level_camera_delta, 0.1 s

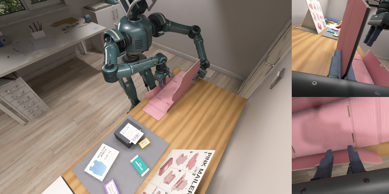R 110 679 696, 14 99 -2, -63 7 -78, 31. L 334 680 761, -64 -1 -77, -77 -6 64, 2. Base. Camera 1621, -1 76 65, 100 1 0

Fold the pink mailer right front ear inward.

R447502504503499496469 L500503500501500500498 B500500500
